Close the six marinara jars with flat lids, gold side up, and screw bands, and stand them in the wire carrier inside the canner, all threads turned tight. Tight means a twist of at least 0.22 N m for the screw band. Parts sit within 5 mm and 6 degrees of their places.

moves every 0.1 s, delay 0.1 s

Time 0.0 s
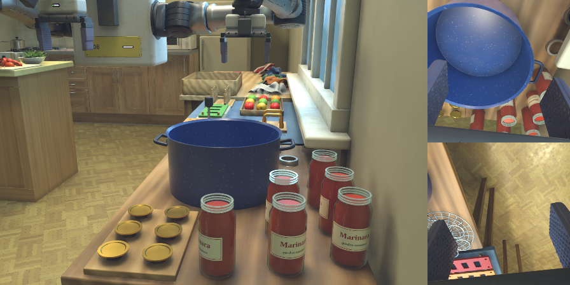C517 R412512482500600500401500515094e342477524 L518521498500600500599500485094e558487568

hold
R500498500 L500498500
R500491500e500491500 L500491500e500491500
R500483500e500483500 L500483500e500482500
R500477499e500478500 L500477499e500479500
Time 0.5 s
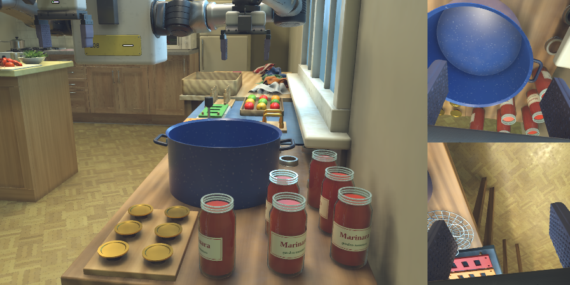C517 R412508483500600500401500515094e342473524 L518517498500600500599500485094e558483568

R500475500e501477500 L500475500e500479499
R500475500e501477500 L500475500e500478500
R500478500e500478500 L500478500e500478500
R500479500e500479500 L500479500e500478500
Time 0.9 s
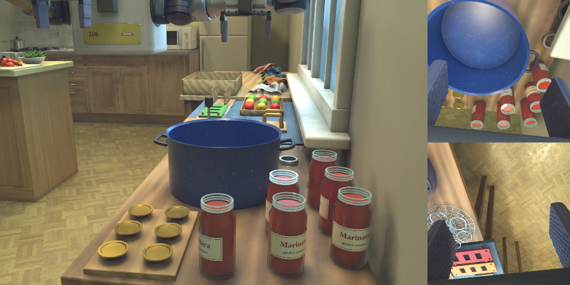C517 R412498482500600500401500515094e343463524 L518506498500600500599500485094e558474568

R500480500e500480500 L500481500e500480500
R500482500e500481500 L500483500e500481500
R500488500e499484499 L500488500e500482501
R500495500 L500494500
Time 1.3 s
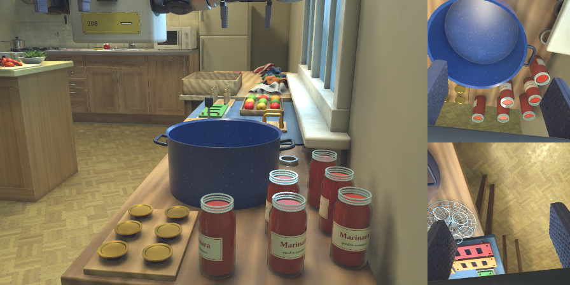C517 R412490482500600500401500515094e342454524 L518498498500600500599500485094e558465568

hold
hold
hold
hold
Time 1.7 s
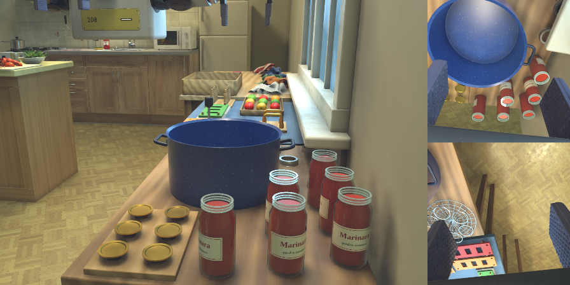C517 R412490482500600500401500515094e342454524 L518499498500600500599500485094e558465568

L493499507
L486500515
L485500518
L487500516
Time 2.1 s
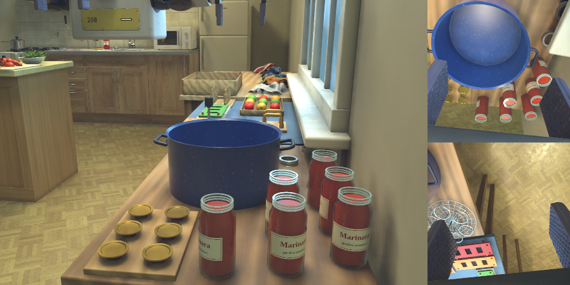C517 R412490482500600500401500515094e342454524 L514499503500600500599500485094e559465570

L492500509
L497500503
hold
hold
B500500502
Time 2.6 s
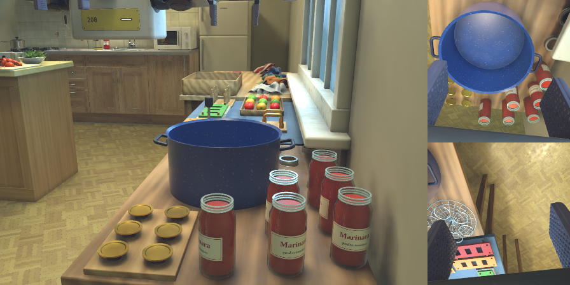C517 R412490482500600500401500515094e342454524 L511499505500600500599500485094e559466570

B502500506
B504500512
B506500519
B508500527
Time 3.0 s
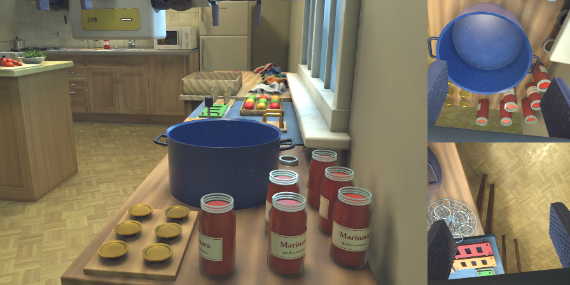C517 R415490481500600500401500512094e345454520 L514499507500600500599500488094e561465574

B511499533
B513499539
B515499545
B517498550
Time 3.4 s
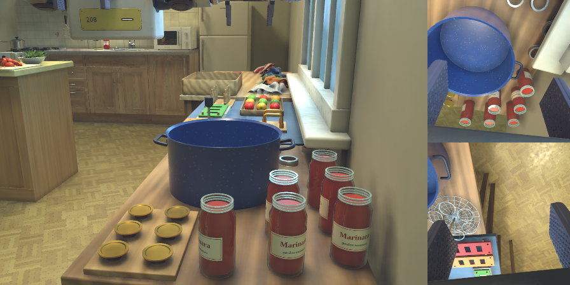C517 R429490477500600500400500501094e356454508 L524499513500600500600500499094e564466586

B520497556
B522496560
B524494565
B525492569
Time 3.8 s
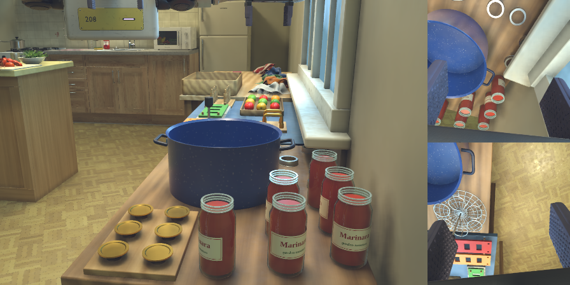C517 R451490473500600500401500484094e374454490 L539499525500600500599500516094e564466604

B527491573
B528489576
B529486578
B529483580
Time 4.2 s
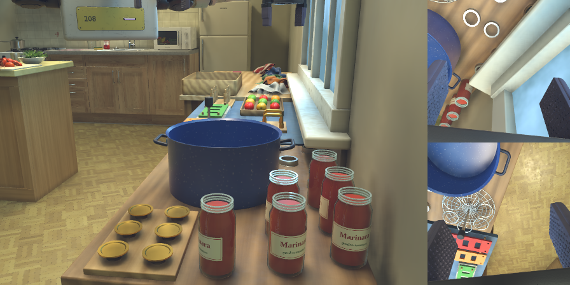C517 R477490473500600500407500462094e399454471 L551499543500600500593500538094e557466626

B529481582
B529480583
B528477584
B526475584
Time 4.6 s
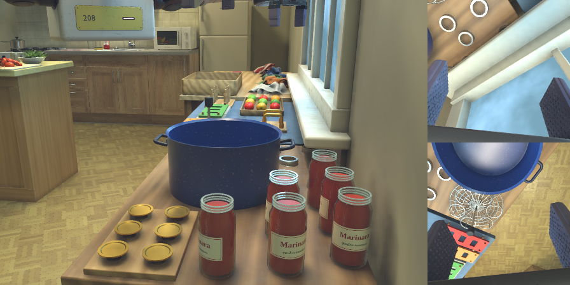C517 R502490478500600500420500440094e426454457 L556499565500600500580500560094e541466647

B524474584
B521473582
B519473580
B517474578
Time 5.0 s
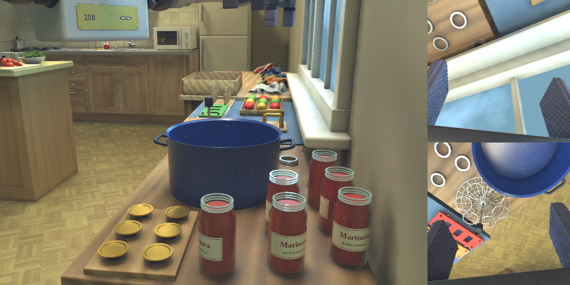C517 R520490490500600500437500422094e452454451 L551499588500600500563500578094e515466663

B515474575
B512474572
B509475569
B507477564
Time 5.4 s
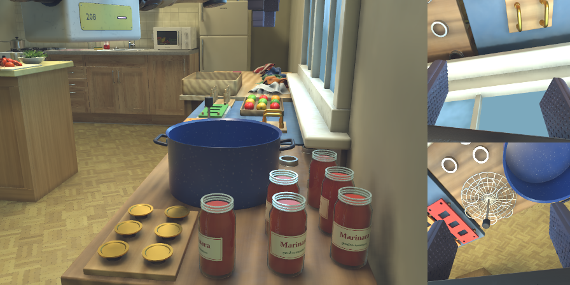C517 R531490505500600500457500410094e473454452 L539499607500600500543500590094e487466673

B506480559
B505482554
B503484549
B502485544
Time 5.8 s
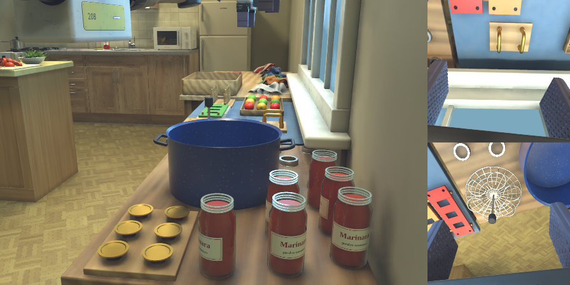C517 R535490519500600500473500404094e486454457 L525499621500600500527500596094e463466677

B501488538
B500490531
B500492525
B501494518
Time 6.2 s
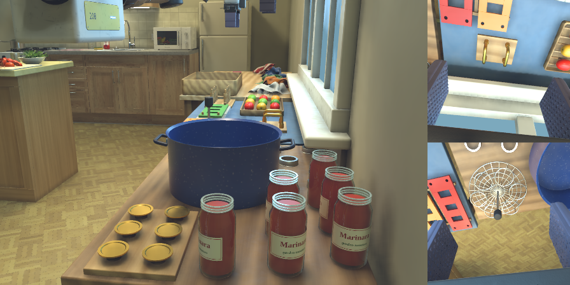C517 R535490529500600500484500401094e493454461 L514499629500600500516500599094e448466678

B501497511
B500499505
hold
hold
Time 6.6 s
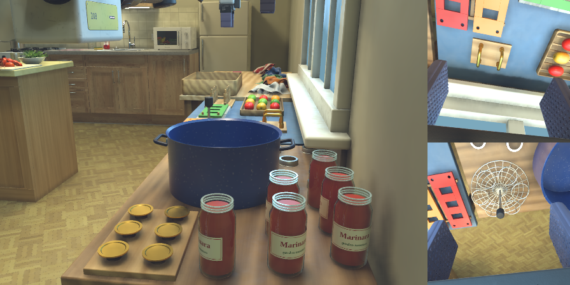C517 R535490532500600500487500401094e495454462 L511499631500600500513500599094e445465678

hold
hold
hold
R494500486500500500470 L497500485500502500460
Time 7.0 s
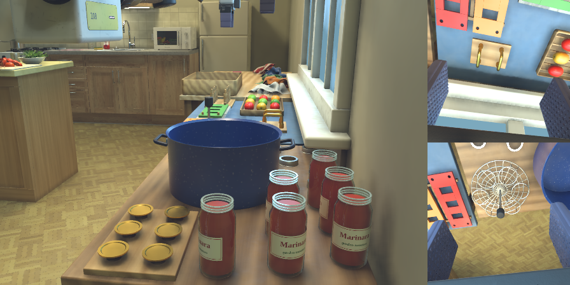C517 R535490532500600500487500401094e495454462 L511499631500600500513500599094e445465678

R487500470 L494500468500505500460
R482500455 L492501453500512500460
R479500448 L490501445500519500500
R477500445500499501500e481500444 L489500442500525500461
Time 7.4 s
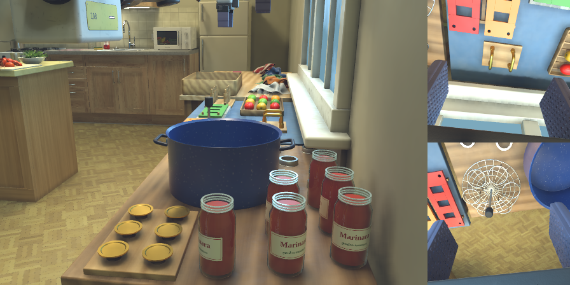C517 R529490518501600500487500401085e491455443 L508499616500600500526500596087e455462674

R476500445 L489499441499528501500e539484479
R476500444500499500500 L489500441499530501500e541483475
R476500444500499500500 L489500441500530500500e544484469
R476500444500499501500 L488503442500530500500e545487463
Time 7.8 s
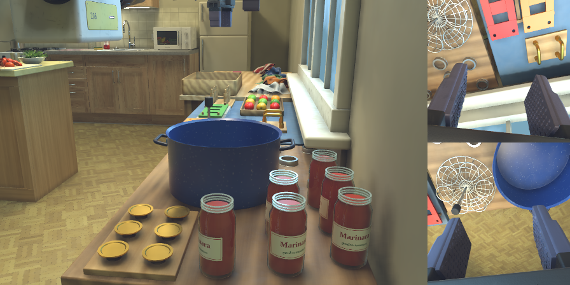C517 R519490494501600500488501401064e479456419 L503499590500600500564500577053e473456663

R476500444499499501500 L489507442499530500500e544490460
R477500445499499501500 L490514444499529500500
R477500445500498500500 L490522448500529500500
R476500445 L491531454500529500500
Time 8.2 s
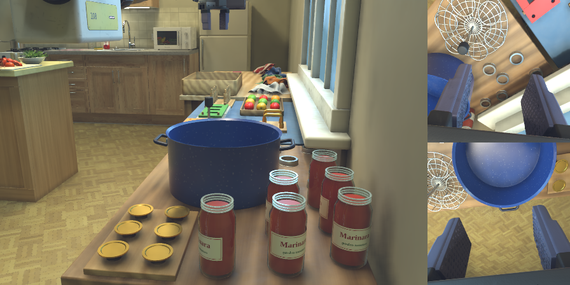C517 R508490469500600500490500400064e462459400 L499503566500600500591500541053e492454644

R476500445500499501500 L492540460499529501500
R476500445500499501500 L494547469499529501500e523525465
R477500445 L496552477500528500500e518526471
R477500445499499500500 L497556485500524499500
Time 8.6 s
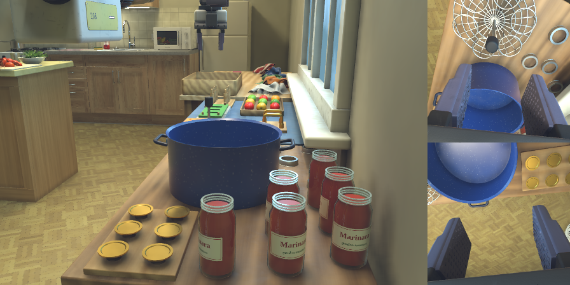C517 R498490445500600501492501400064e440462386 L496522549500600500600501498053e503464628

R476501445 L498556490500519499500
R476505446500499500500 L498547495500511500500
R478510447500498500500 L500534498500504500500
R480521451 L501518500
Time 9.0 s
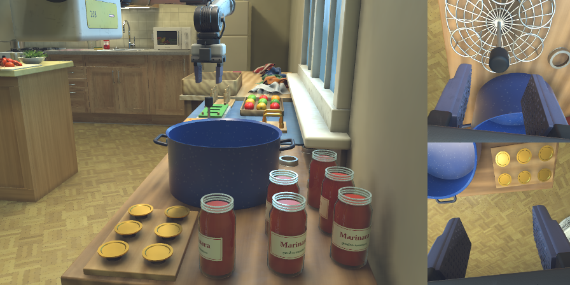C517 R487491421500600500494500400064e417465379 L494544545500600501597500474053e505477623

R481532456
R484541463500499500500 L500499501499500500500
R487547469
R489552475499499500500 L500500501500500500500
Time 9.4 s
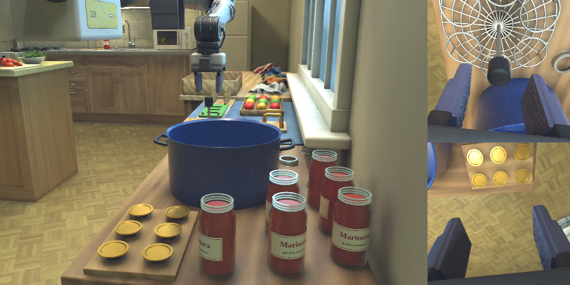C517 R479507403500600501496501400064e401468378 L495547545500600500597500474053e505478623

R491555479499499500500e486509500 L500500500
R493556484500499500500 Le501499498
R495557487500499500500
R496558489
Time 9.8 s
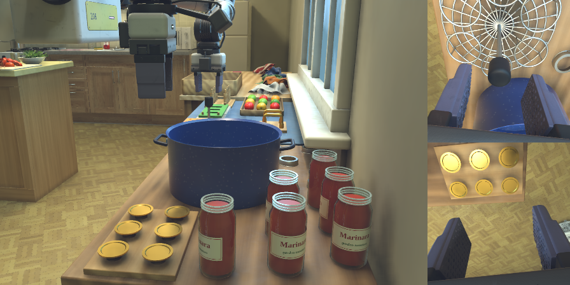C517 R476531394500600500497500400064e397471378 L494546545500600500597500474053e505477623

R497559492500498500500
R497559494
R498558496
R499558497e523513501
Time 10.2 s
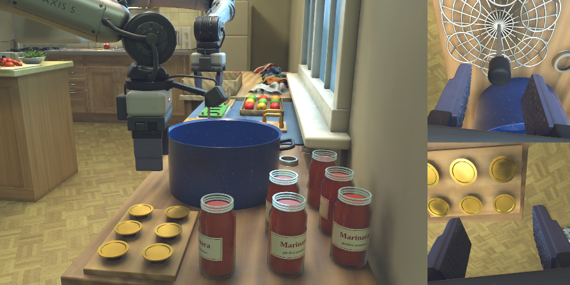C517 R474557391499600501499500400064e403476378 L494547545500600500597500474053e505477623

R499557498e525513502
R500546499499499499500
R500534500
R500518500
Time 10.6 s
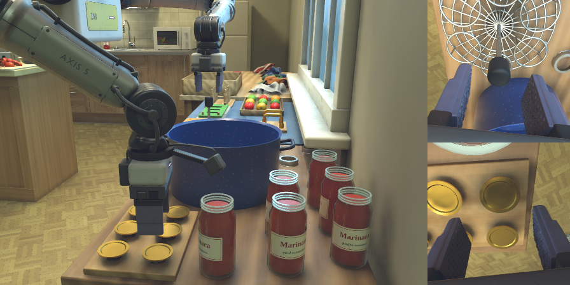C517 R474581390500600500500500400064e413482379 L495547545500600500597500474053e505477623

R500505500
hold
hold
R501507499 L500512498
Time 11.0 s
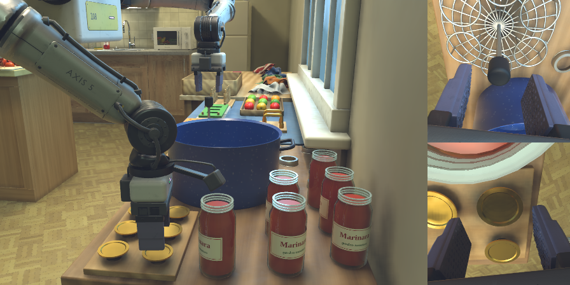C517 R474582390500600500500500400064e413483380 L495547545500600500597500474053e505477623

R502514498 L500523496
R502515499501500500500 L500524496
R501512500 L500520498
R500509500 L500515500
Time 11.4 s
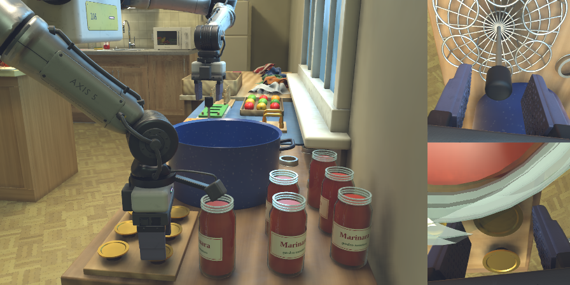C517 R474588390500600501500501400064e416485380 L495555544500600500597500474053e505484621

R500506500500500500482 L500510500500500500460
L500504500500500500460
L500501500500500500460
hold
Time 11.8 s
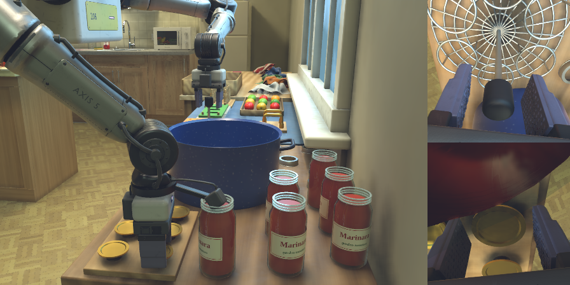C517 R474590390500600501500501400063e417486381 L495559544500600500597500474052e505485620

R500500500 L499500500500500500460
L500500500500500500462
L500500500
R500500500500500500495
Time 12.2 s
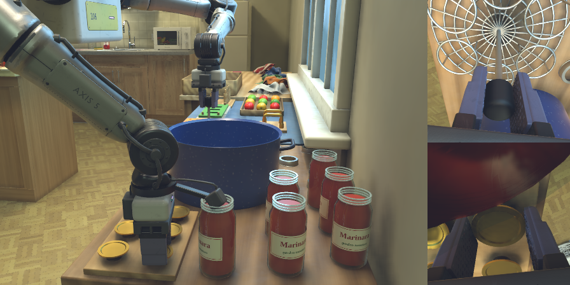C517 R474590390500600501500501400050e417486381 L495559544500600500597500474025e505485620

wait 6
R500498500 L500497500
R501485500 L500485500
R503469500 L500469500e502478503
R507455500 L502453499e502468504
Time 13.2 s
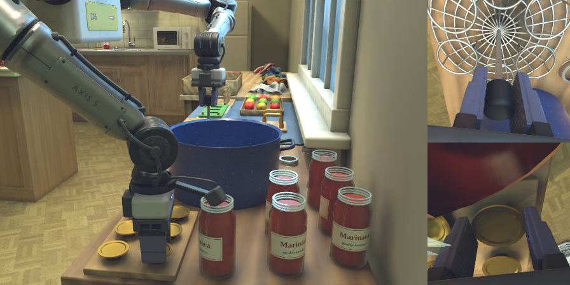C517 R475585390500600501500501400050e414483380 L494555544500600500597501474025e505481621

R512448500 L502445499e500467505
R519451500e495488498 L501443500e499466506
R526460500e505496500 L501445499e498465503
R535473500e520500502 L502447492e500467496
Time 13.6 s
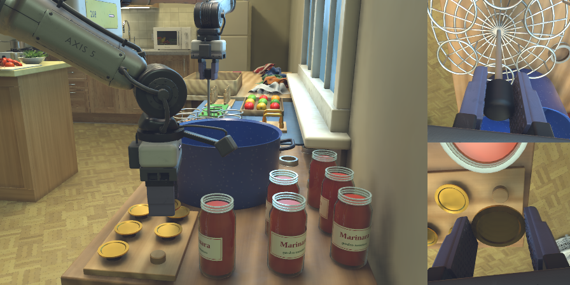C517 R481564389500600500500500400050e411478379 L494531544499600500597501474025e505466623

R544484499 L504452481e503470484
R553493499 L506469466
R558498499 L506486454
R560500499 L507495447
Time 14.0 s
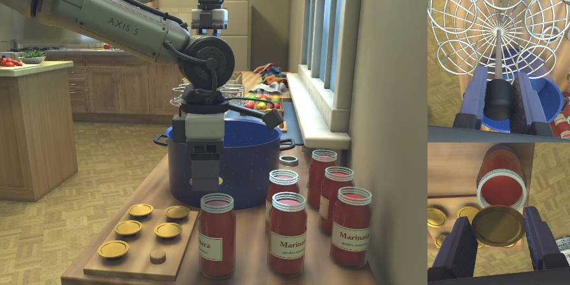C517 R501558389500600501500501400050e430480383 L496515533500600500597501474025e508458610

R557501499e553507522 L508499445
R548501500 L508500445
R535500499 L508500445
R518501499 L507501444
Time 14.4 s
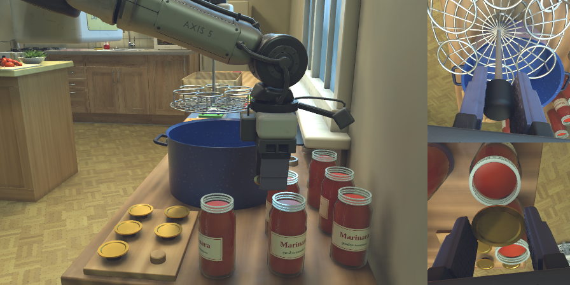C517 R524558389500600501500501400050e449483391 L499514510500600500597500474025e511458587

L507501444e496503447
L507502444e492501446
L508503447
L507505456
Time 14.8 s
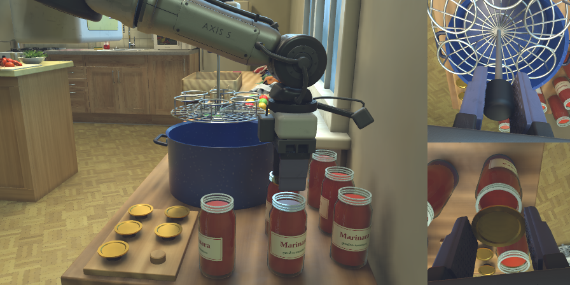C517 R527558389500600501500501400050e450484392 L502515482500600500597501474025e508460563

L506506467
L504505482
hold
hold
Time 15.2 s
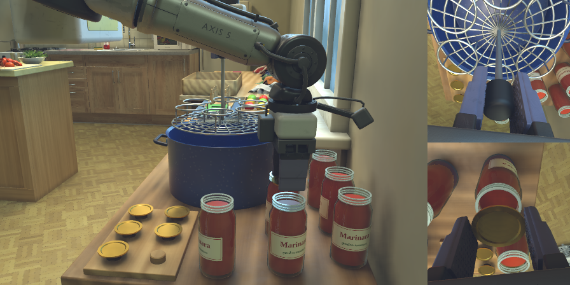C517 R527558388500600501500501400050e450484392 L504517473500600500597500474025e505463555

hold
hold
hold
R502506499 L501508502
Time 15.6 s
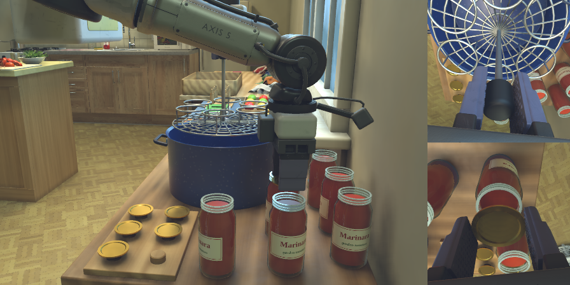C517 R527558389500600501500501400050e450484392 L504517473500600500597500474025e506463555

R503512499499500500500 L502520504500499500500
R502514500 L502534504
R500511500e502504503 L501545503e500523498
R500508499e502502502 L500550501e498526496
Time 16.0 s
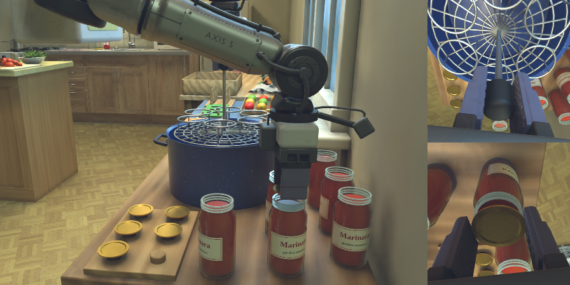C517 R527563388500600500500500400050e452487394 L505529475500600500597500475025e506471555

R501505500500500500515 L500549500e497528495
R501502500 L501543500e496527494
L500535500e496521495
L500526500e497515497
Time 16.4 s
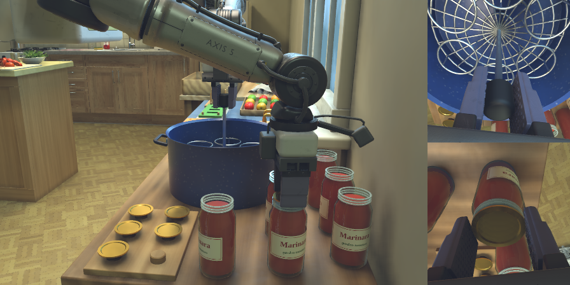C517 R527565388500600500500500400050e452487394 L505549475500600500597500475025e504482553

L500518500e497512496
L500511500e498507498
L500508500500500500523e499503499
hold
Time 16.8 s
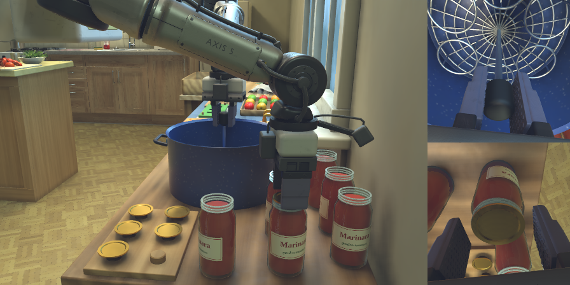C517 R527565388500600500500500400065e452487394 L505557475500600500597500475025e504486553

L500501500
hold
hold
hold
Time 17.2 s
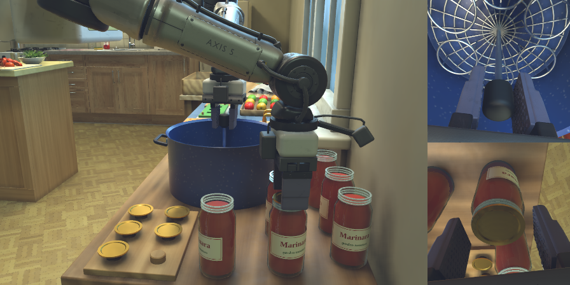C517 R527565388500600500500500400065e452487394 L505558475500600500597500475039e503486552

hold
hold
R498499500
R489493501
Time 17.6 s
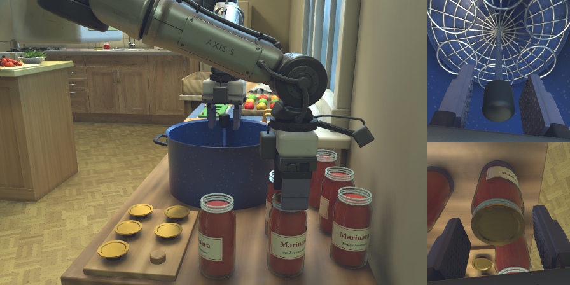C517 R527565388500600500500500400065e452487394 L505558475500600500597500475048e503486552

R477487501
R460487501
R448491502
R443495503
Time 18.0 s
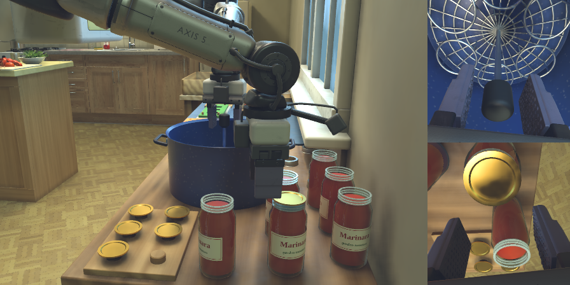C517 R511560389500600499500499400065e436482385 L505558475500600500597500475048e503486552

R443497503 L500498500500500500538
R443499503 L500485501
R442502503 L498473502500501499500
R442505503 L491471508498505497500
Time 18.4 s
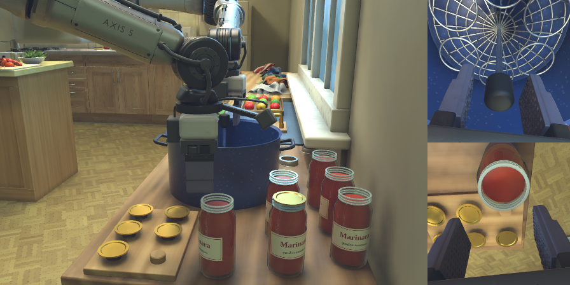C517 R486559390500600499500499400065e413478379 L504552475501600500597499474048e505482554

R443510503 L485477514495510494500
R448517503 L484486515493516490500
R453524503 L487493512492521486500
R463532501 L489497510492522485500
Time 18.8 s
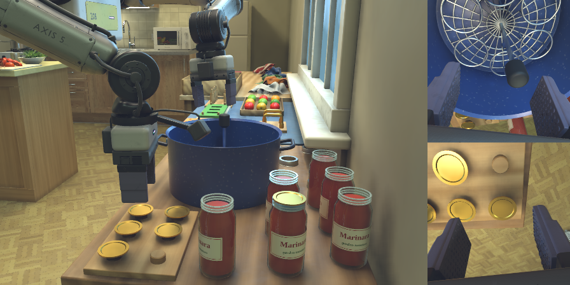C517 R463566392500600500500500400065e397475378 L498545481514598488587482454081e508475562

R472537501e496501500 L490498509493522484500e504487512
R484536501e509508500 L490499509494521483500e502487508
R493530500e512509500 L490498509495520482500
R498517500e508506500 L490498509496520481500
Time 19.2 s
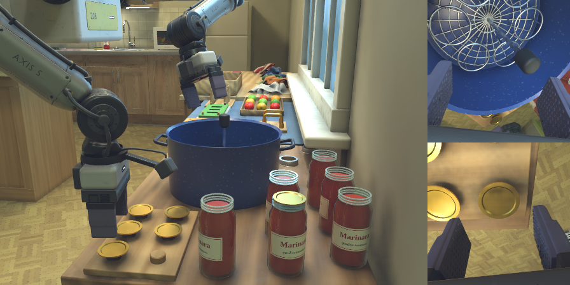C517 R455581392500600500500500400065e399477378 L493544485532590472560457433086e509470566

Re503502500 L490498509497520480500
L490499509498519479500
L490498508499518478500
L489498508499516478500
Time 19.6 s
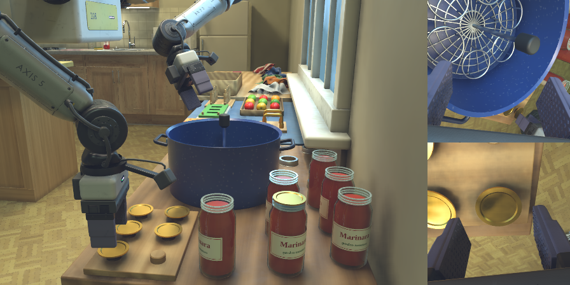C517 R455583392500600500500500400065e400478378 L489543489548576457522442422086e509467566

L489498509500515477500
L489498510501515476500
L489497509502514475500e496505485
Re499501501 L489497509503512475500e498520494
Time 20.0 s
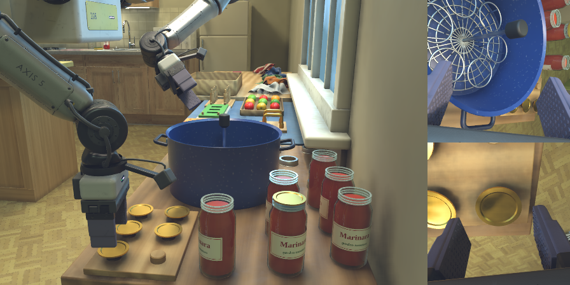C517 R455582392500600500500500400065e399478378 L484542493561557445482442421086e507467560

L489497510503511475500e499533502
L489497511503510474500e499536505
L489497511504508473500e497536503
L488497510504507473500e497533503
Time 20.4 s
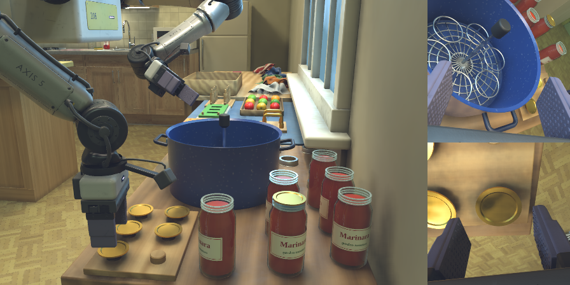C517 R455583392500600500500500400065e399478378 L479541498570533437450460423086e507482561

L488497510504506473500e494534503
L487497511505504473500e494533504
L486497513505503474500e493533507
L484498514504501479500e493537516
